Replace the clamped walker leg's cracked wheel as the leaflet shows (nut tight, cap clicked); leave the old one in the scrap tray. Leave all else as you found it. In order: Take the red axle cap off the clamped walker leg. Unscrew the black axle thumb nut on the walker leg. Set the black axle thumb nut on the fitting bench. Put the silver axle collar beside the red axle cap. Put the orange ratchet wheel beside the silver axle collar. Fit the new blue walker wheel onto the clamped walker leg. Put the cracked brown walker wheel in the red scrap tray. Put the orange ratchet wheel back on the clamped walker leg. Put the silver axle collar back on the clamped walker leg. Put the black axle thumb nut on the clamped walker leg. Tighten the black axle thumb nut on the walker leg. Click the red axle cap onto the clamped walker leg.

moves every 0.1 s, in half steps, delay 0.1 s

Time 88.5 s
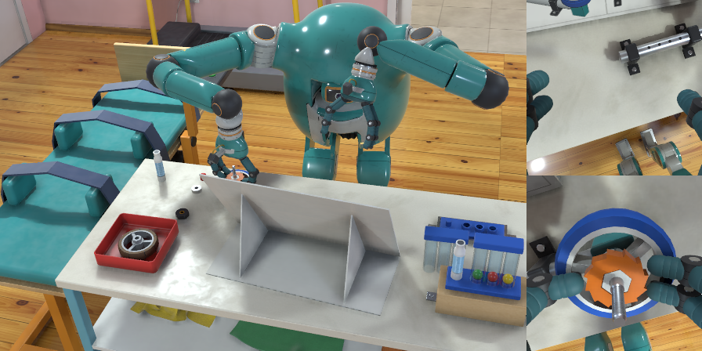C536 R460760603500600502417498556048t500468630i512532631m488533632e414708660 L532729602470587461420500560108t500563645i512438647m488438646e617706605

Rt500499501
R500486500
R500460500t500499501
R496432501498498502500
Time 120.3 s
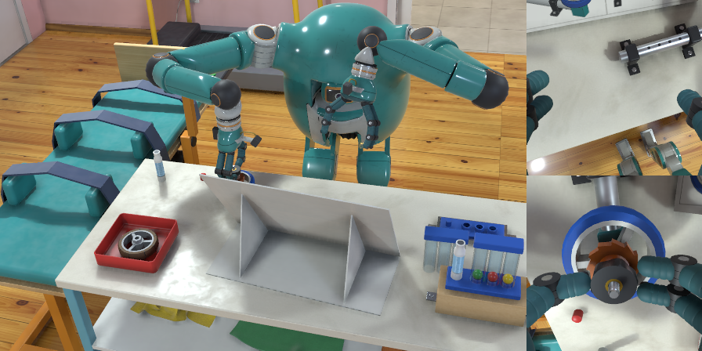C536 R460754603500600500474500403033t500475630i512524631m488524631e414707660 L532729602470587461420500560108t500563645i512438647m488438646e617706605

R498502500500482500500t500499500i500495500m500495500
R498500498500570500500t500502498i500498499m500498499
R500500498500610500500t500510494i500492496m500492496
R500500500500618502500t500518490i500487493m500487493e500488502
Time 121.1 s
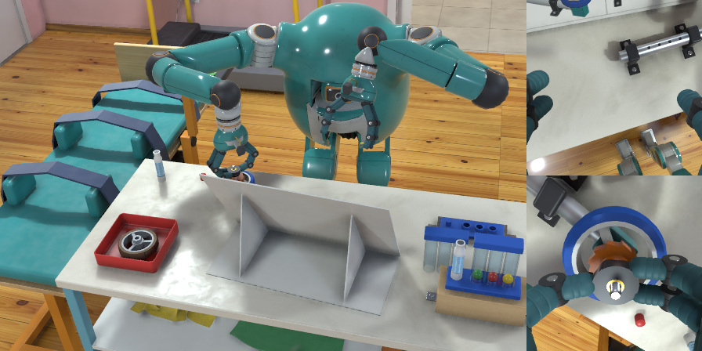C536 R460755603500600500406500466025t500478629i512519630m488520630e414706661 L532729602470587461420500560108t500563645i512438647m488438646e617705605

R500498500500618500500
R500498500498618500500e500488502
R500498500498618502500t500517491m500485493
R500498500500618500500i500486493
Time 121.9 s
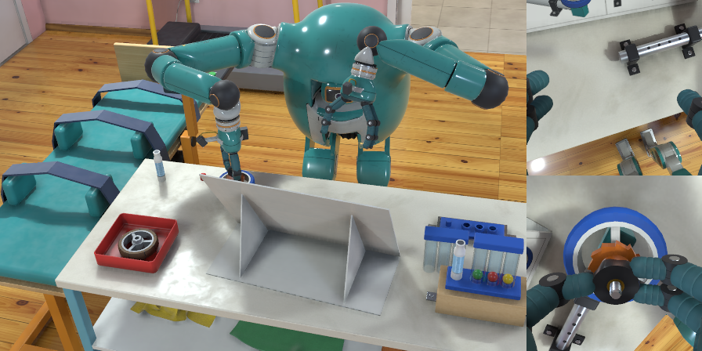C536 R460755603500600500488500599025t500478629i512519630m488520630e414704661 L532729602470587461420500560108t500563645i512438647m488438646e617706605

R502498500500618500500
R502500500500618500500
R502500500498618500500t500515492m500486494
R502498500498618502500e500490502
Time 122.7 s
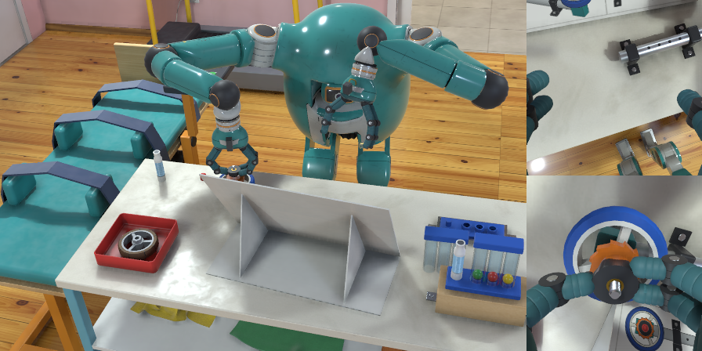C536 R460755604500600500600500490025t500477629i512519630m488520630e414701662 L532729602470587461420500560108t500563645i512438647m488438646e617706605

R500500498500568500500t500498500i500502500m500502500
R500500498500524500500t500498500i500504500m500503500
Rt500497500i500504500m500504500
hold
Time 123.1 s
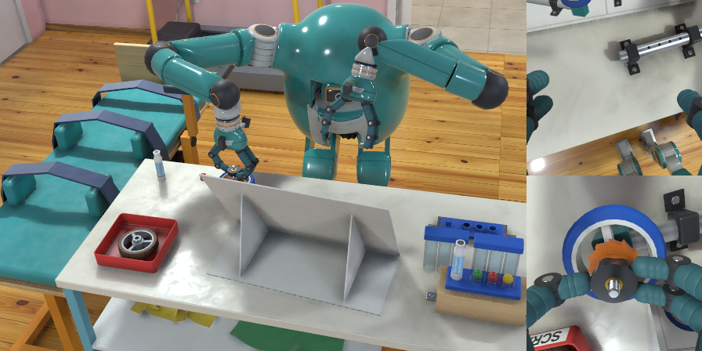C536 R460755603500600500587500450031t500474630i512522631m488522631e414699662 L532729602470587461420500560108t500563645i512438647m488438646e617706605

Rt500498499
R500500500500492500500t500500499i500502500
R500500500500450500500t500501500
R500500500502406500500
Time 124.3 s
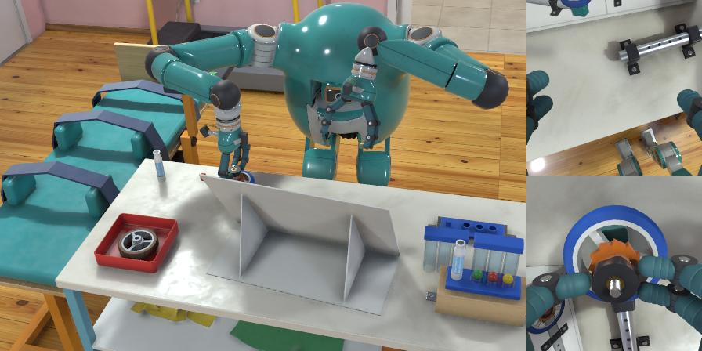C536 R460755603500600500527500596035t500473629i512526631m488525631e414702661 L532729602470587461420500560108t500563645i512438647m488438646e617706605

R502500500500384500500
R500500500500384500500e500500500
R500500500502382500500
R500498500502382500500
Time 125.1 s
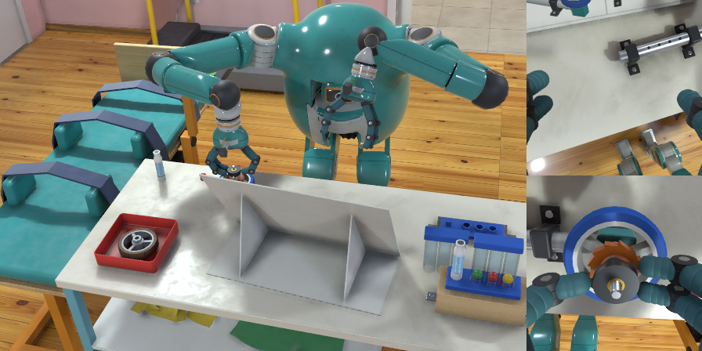C536 R460755603500600500400500506035t500473629i512526631m488525631e414706661 L532729602470587461420500560108t500563645i512438647m488438646e617706605

R500500500502382500500
R500500500502384500500
R500500500500384500500
R500500500500390500500t500504500i500496500m500496500
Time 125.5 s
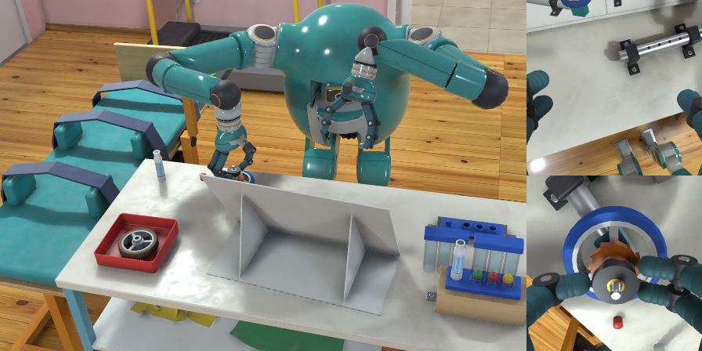C536 R460755603500600500433500426035t500473629i512526631m488525631e414707661 L532729602470587461420500560108t500563645i512438647m488438646e617706605

R500500500502432500500t500508500i500492500m500493500
Rt500505498i500496498m500496498
R500500500500496500500t500510495i500492496m500492496
Rt500517490i500488493m500487493
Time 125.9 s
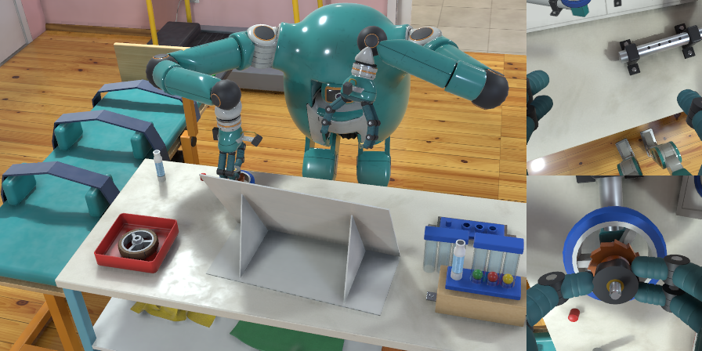C536 R460755603500600500468500405028t500477630i512521630m488522631e414708660 L532729602470587461420500560108t500563645i512438647m488438646e617706605

Rt500518490i500487494m500486493
Rt500519490i500486494m500484493
hold
Rm500484493
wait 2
R498498498500550500500e500488502
R498498498498598500500
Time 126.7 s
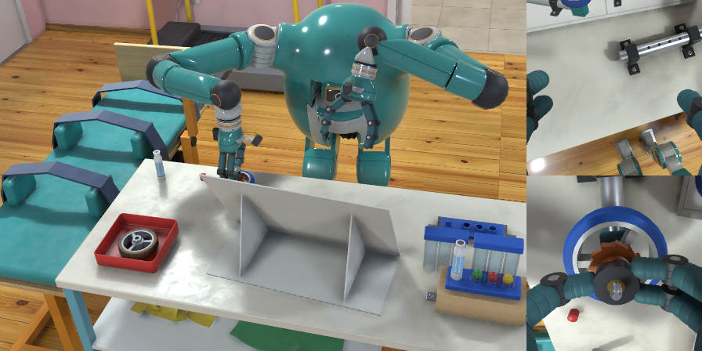C536 R461755604500600500464500407024t500479629i512519629m488521630e414708660 L532729602470587461420500560108t500563645i512438647m488438646e617706605

R498498498498616500500
R498498498500618500500
R498498498500616500500
R498498498498616502500e500488502
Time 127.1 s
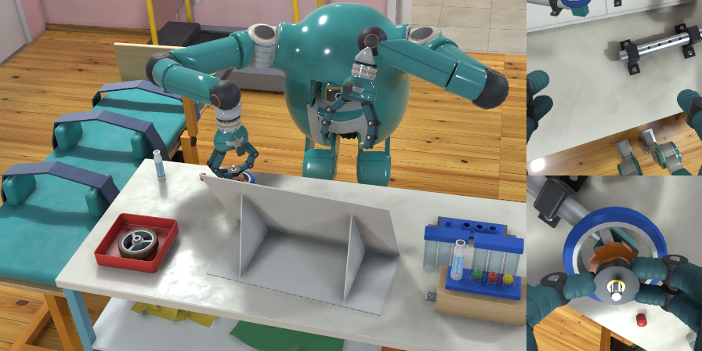C536 R461755603500600500406500467024t500479629i512519630m488521630e414706661 L532729602470587461420500560108t500563645i512438647m488438646e617706605

R498498500498616502500
R498498500498616500500
R498498500500616500500
R500498500500616500500
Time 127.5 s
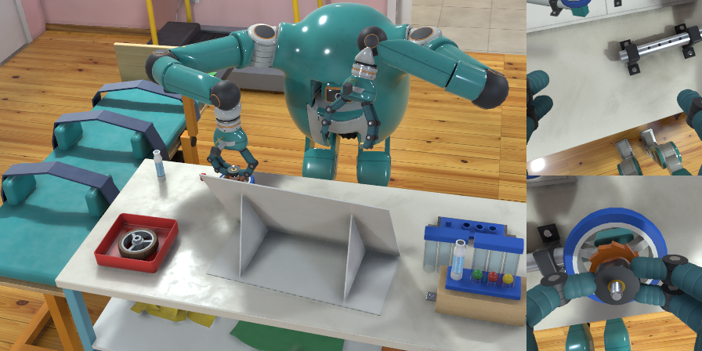C536 R460755603500600500415500552024t500479629i512519630m488521630e414705661 L532729601470587461420500560108t500563645i512438647m488438646e617706605

R500498502498616500500e500490502
R500498502498616500500
R500500502500616500500
R502500502500616500500
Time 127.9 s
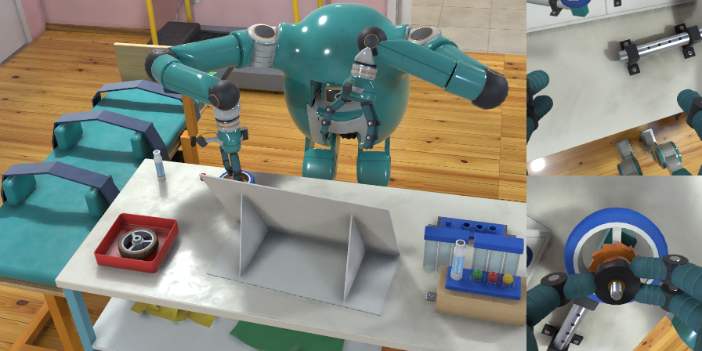C536 R460755603500600500486500599024t500479629i512520630m488521630e414704661 L532729602470587461420500560108t500563645i512438647m488438646e617706605

R502498500500616500500e502490500
R502498500500616500500
R502500500498616502500
R502500500498616502500
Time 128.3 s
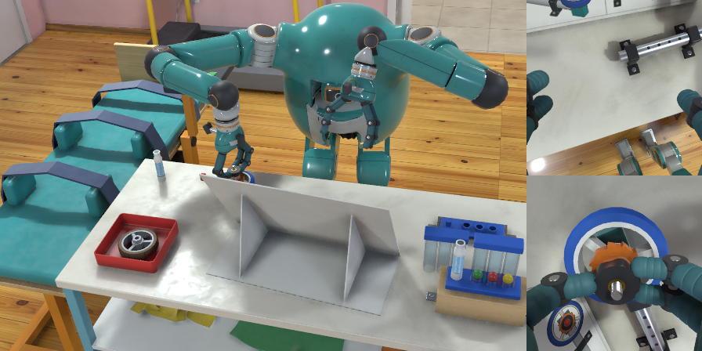C536 R460755603500600500568500573024t500479629i512520630m488521630e414702662 L532729602470587461420500560108t500563645i512438647m488438646e617706605

R504498499500616500500e502488500
R504498497500612500500
R504498497498600500500
R501498496498582500500
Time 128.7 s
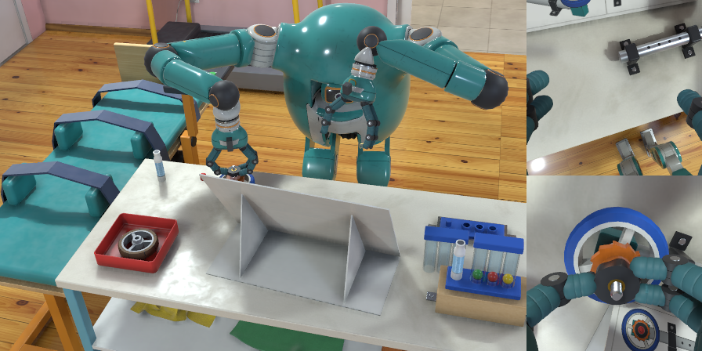C536 R460755604500600500600500498024t500479629i512519630m488521630e414700662 L532729602470587461420500560108t500563645i512438647m488438646e616706605

R501500496500548500500
hold
hold
hold
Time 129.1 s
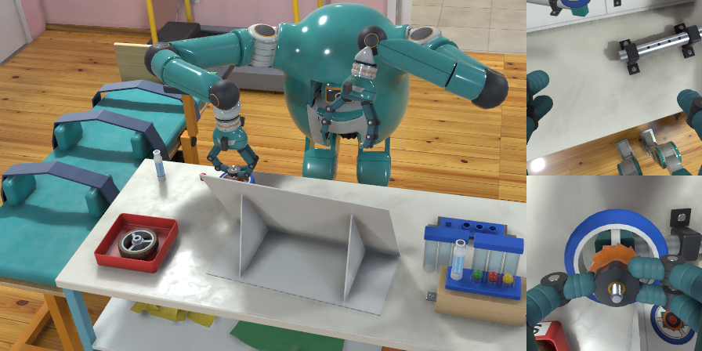C536 R460755604500600500595500469024t500479629i512518630m488522630e414700662 L532729602470587461420500560108t500563645i512438647m488438646e616706605

R501498492t500510495i500494497m500490496
Rt500499500i500499500m500499500
Rt500498500i500501500m500501500
Rt500498500i500503500m500502500
Rt500498500i500504500m500504500
Rt500498500i500504500m500504500
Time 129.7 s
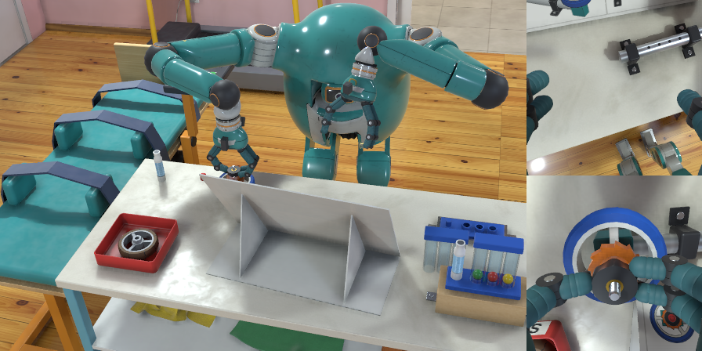C536 R460755604500600500595500469029t500475630i512520630m488523631e414700662 L532729602470587461420500560108t500563645i512438647m488438646e617706605

Rt500498500m500502500
Rt500499499i500502499
Ri500500499
Ri500502500
R500486500500488500500
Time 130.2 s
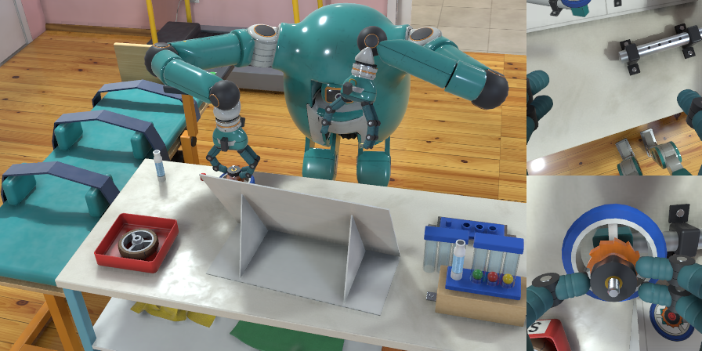C536 R460755603500600500595500469035t500473629i512524630m488526631e414700662 L532729602470587461420500560108t500563645i512438647m488438646e616706605

R500458500500466500500t500500501
R495442505500438500500t500505501i500496501m500495500
R487446516500410502500
R478464526502396502500t500505500i500495500m500495500
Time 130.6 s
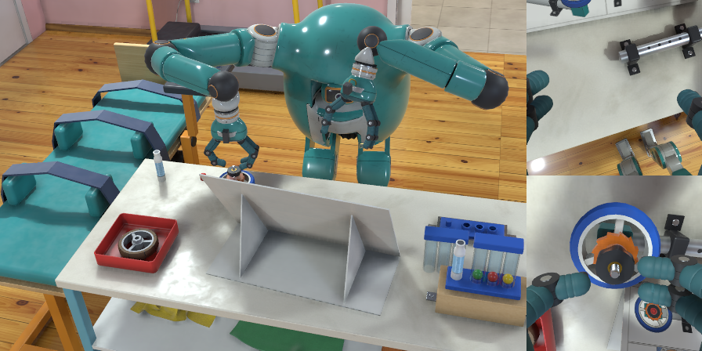C536 R460747604500600500600500494034t500474629i512525630m488525631e414698662 L532729602470587461420500560108t500563645i512438647m488438646e616706605

R471486535505390503500t500503500i500496500m500496500e485494529
R468500540505388503500i500498500e480496538
R467504542504388501500t500502498i500496498m500496498e479500542
R467506542506388501500t500501500i500499500m500499500e479502544
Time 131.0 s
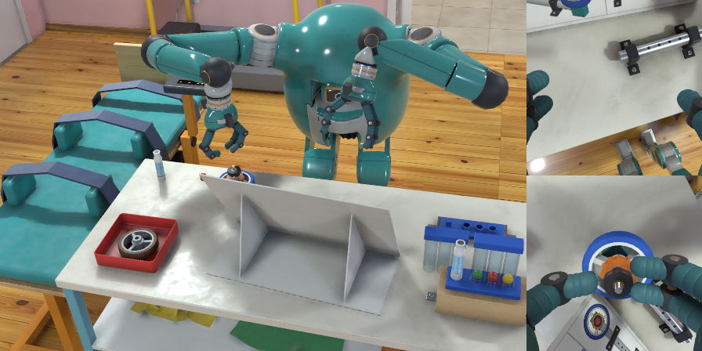C536 R454743611497600500572501569024t500479630i512519631m488520631e411697669 L532729602470587461420500560108t500563645i512438647m488438646e617706605

R466506540507390503500t500503498i500496499m500496499
R466504540507390503500t500500501i500501501m500501501
R467504542508388501500
R467506542510388500500
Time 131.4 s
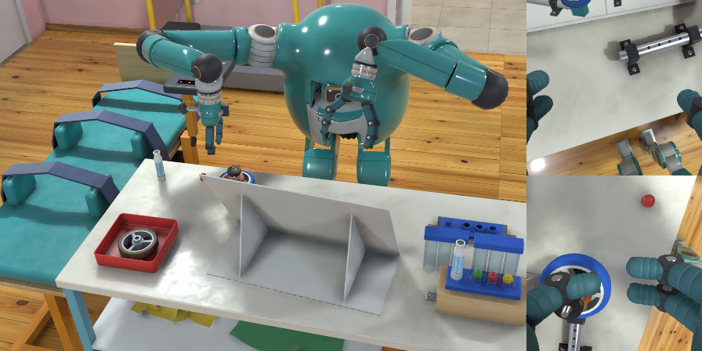C536 R446744620495600501496499600019t500481628i512517630m488517630e406697679 L532729602470587461420500560108t500563645i512438647m488438646e617706605

R466508540511390502500
R468520540510392500500
R470542539510394500500
R477568530508418501500
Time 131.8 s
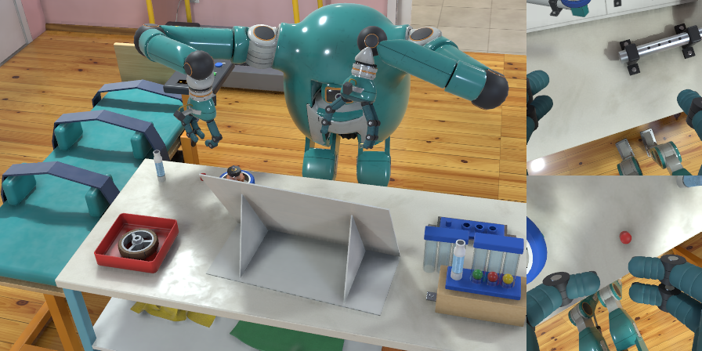C536 R438746629492600502423492563021t500480630i512518631m488519630e403697690 L532729602470587461420500560108t500563645i512438647m488438646e617706605

R486592514506456501500e495508517
R495594505502482500500
R500574500
R500546502
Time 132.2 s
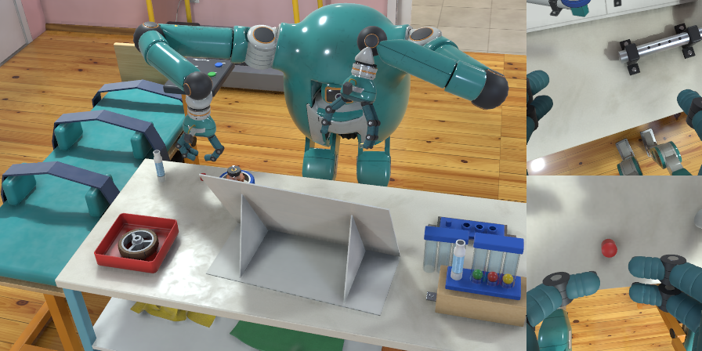C536 R435764633490599503404490527022t500480630i512519631m488519630e401699695 L532729602470587461420500560108t500563645i512438647m488438646e617706605

R500520500
hold
hold
hold
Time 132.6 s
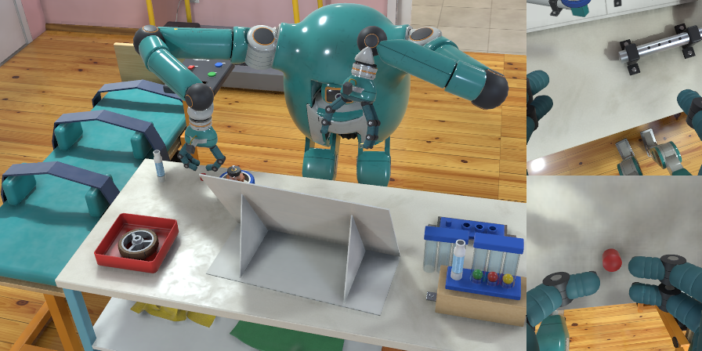C536 R435771633490600503404490527022t500480630i512519631m488519630e401701694 L532729602470587461420500560108t500563645i512438647m488438646e616706605

R498520500
R498538500
R498538500
R500528498
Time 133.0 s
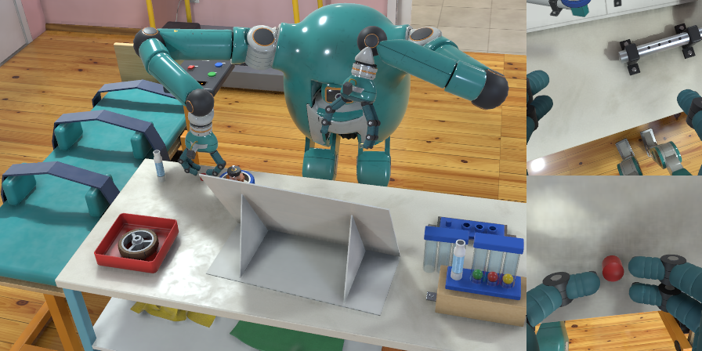C536 R435776633490600503404490527022t500480630i512519631m488519630e401702693 L532729602470587461420500560108t500563645i512438647m488438646e616706605

R500514500
R500504500
hold
Rt500504500i500496500m500496500
Rt500505500i500495500m500495500
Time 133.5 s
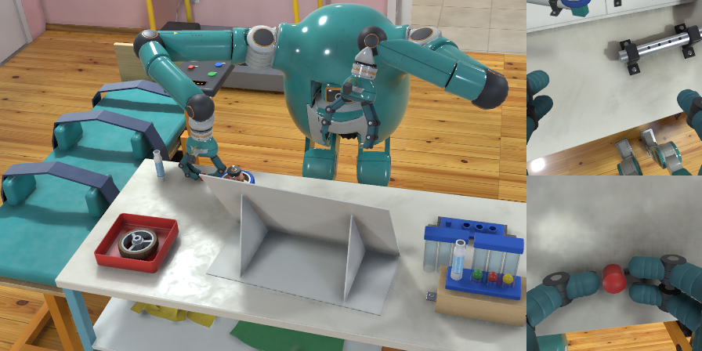C536 R434779633490600503404490527022t500480630i512519631m488519630e401704693 L532729602470587461420500560108t500563645i512438647m488438646e616706605

Ri500495500m500495500
Rt500504500i500495500m500495500
Ri500495500m500495500
Rt500498500i500498500m500498500
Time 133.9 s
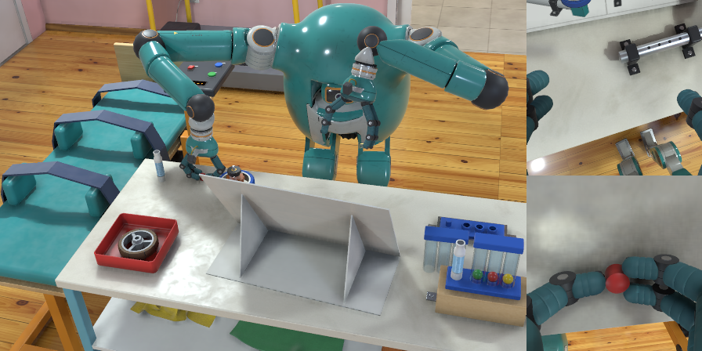C536 R434779633490600503404490527012t500485630i512514631m488514631e401704693 L532729602470587461420500560108t500563645i512438647m488438646e616706605

Rt500505496i500495497m500495497
Rt500513490i500490493m500490493
Rt500519487i500486491m500486491
Rt500517488
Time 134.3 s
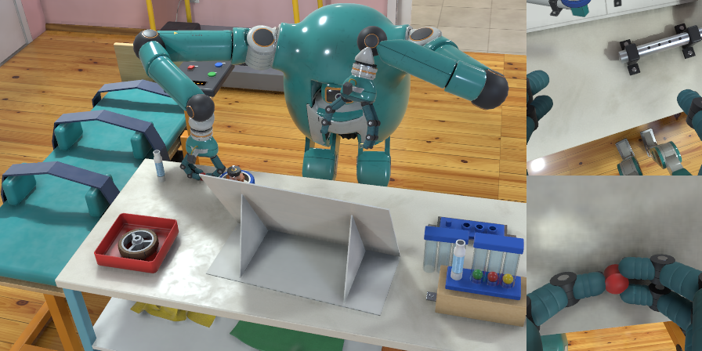C536 R434779633490600503404490527009t500486629i512511630m488512630e401704693 L532729602470587461420500560108t500563645i512438647m488438646e616706605

Rt500519488i500484491m500485491
hold
hold
R500474500t500518487
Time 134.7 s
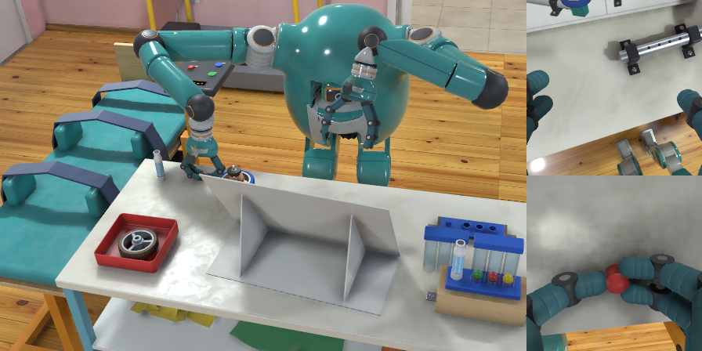C536 R434779633490600503404490527008t500487629i512511631m488512630e401704693 L532729602470587461420500560108t500563645i512438647m488438646e616706605

R500442500
R500416500
R502404498
R508400488
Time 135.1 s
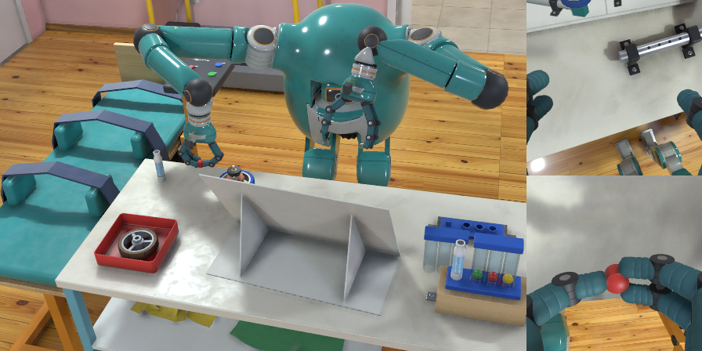C536 R435765633490600502404490527008t500487629i512511631m488512630e401700695 L532729602470587461420500560108t500563645i512438647m488438646e616706605

R518404477
R537424457e515492435
R553448438
R562474425
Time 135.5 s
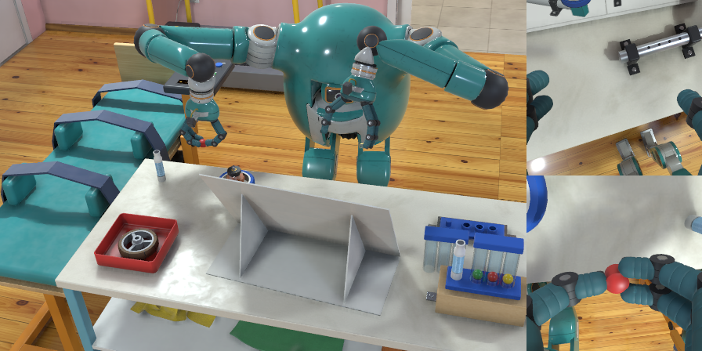C536 R441746626491600502404490527008t500487629i512511631m488512630e403697688 L532729602470587461420500560108t500563645i512438647m488438646e616706605

R568492420
R568500422
R563504429e547498417
R546514448e536488447
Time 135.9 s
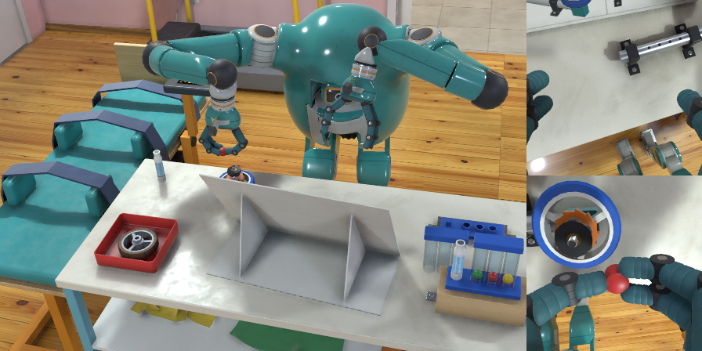C536 R456744609491600503404490527008t500487629i512511631m488512630e412700665 L532729602470587461420500560108t500563645i512438647m488438646e616706605

R525522469
R510516488
R502506498t500515490i500487492m500486492
Rt500513492i500488493m500488494
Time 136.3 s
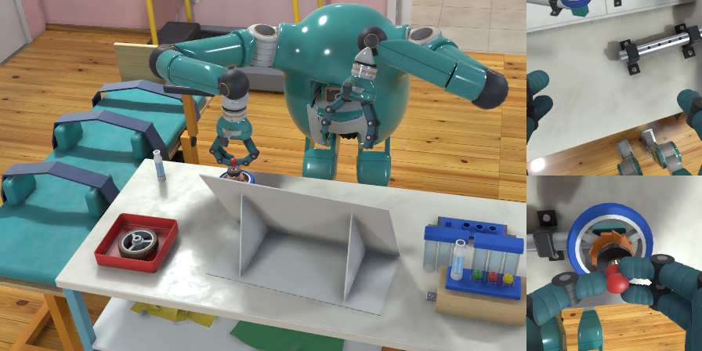C536 R461747603490599503404490527008t500487629i512511631m488512630e418699657 L532729602470587461420500560108t500563645i512438647m488438646e616706605

hold
hold
R498506500
R496510501
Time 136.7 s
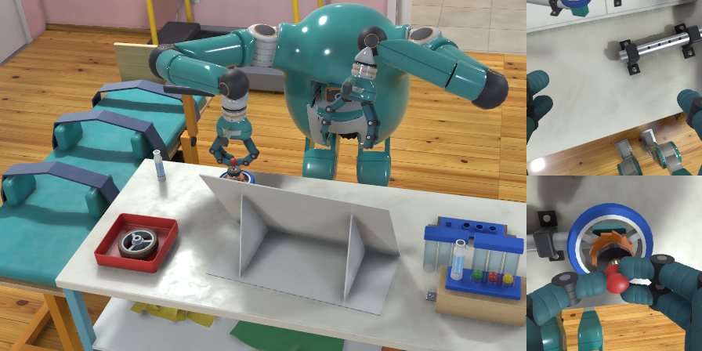C536 R461747603491600503404490527008t500486629i512511631m488512631e418699657 L532729602470587461420500560108t500563645i512438647m488438646e616706605

R498514500
R500516500
R500516500
R500514500
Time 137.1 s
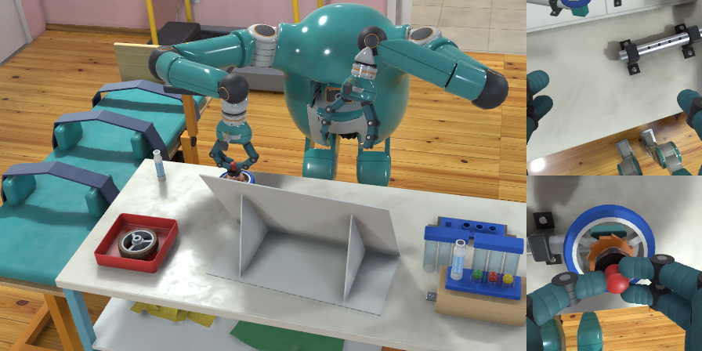C536 R460750603490600503404490527009t500486629i512511631m488512631e417700658 L532729602470587461420500560108t500563645i512438647m488438646e616706605

R500514500t500515490i500487492m500487492
Rt500516489i500485491m500485491
Rt500518488i500484490m500484490
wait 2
R500504500
R500496500
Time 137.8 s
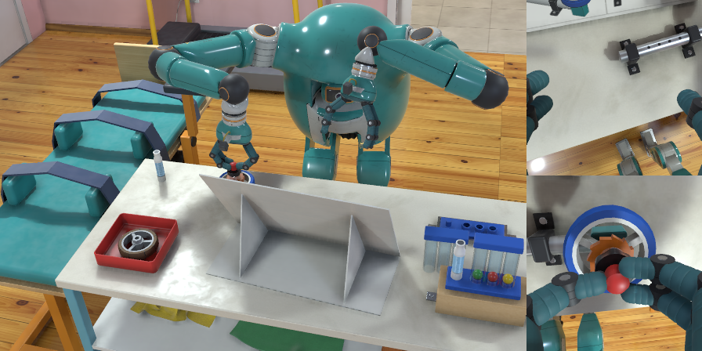C536 R460750603491600502404490527009t500486629i512512631m488512631e417701658 L532729602470587461420500560108t500563645i512438647m488438646e617706605

R500494500
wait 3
Rt500514491i500487492m500487492
Rt500505497i500495498m500495498
Rt500499500i500501500m500501500
Rt500498500i500502500m500502500
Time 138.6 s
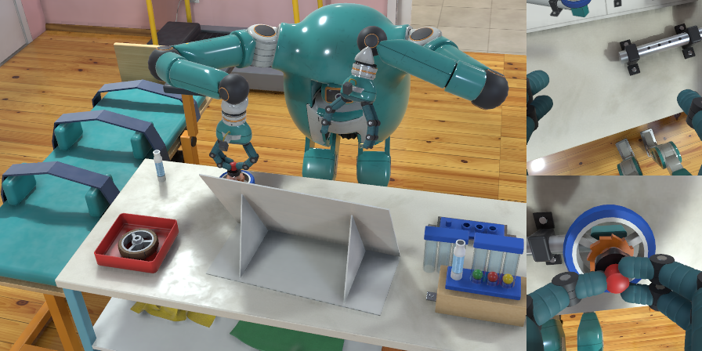C536 R460750603491600503404490527008t500486630i512511631m488512631e417701658 L532729602470587461420500560108t500563645i512438647m488438646e616706605

Rt500496500i500504500m500504500
Rt500496499i500505499m500505499
Rt500495499i500506499m500505499
R500502500t500497499i500504499
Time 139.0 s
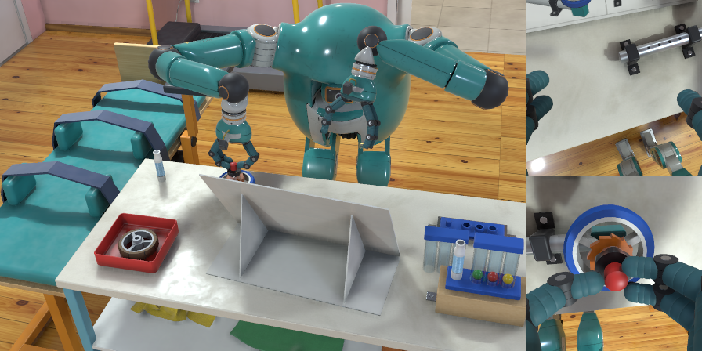C536 R460749603491600502404490527016t500483630i512515631m488516631e417700658 L532729602470587461420500560108t500563645i512438647m488438646e616706605

Rt500499500
hold
R500496500t500497500i500504500m500503500
R500476500t500488501i500512500m500512500
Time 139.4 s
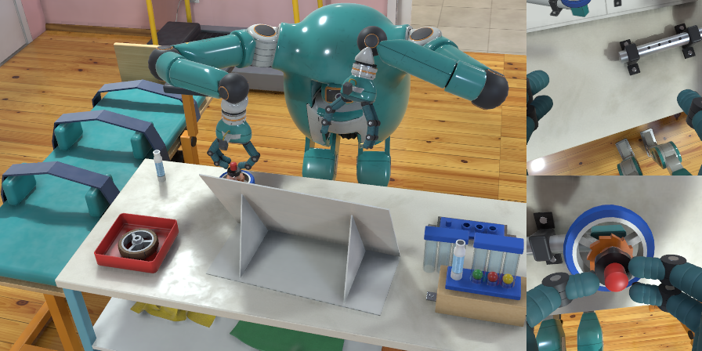C536 R460749603491600503404490527022t500480629i512519630m488519631e417700658 L532729602470587461420500560108t500563645i512438647m488438646e616706605

R498450502498500500500t500484506i500518508m500518508
R484430515490502502500t500484508
R468424530482504503500i500510506m500510506
R455434544474506504500
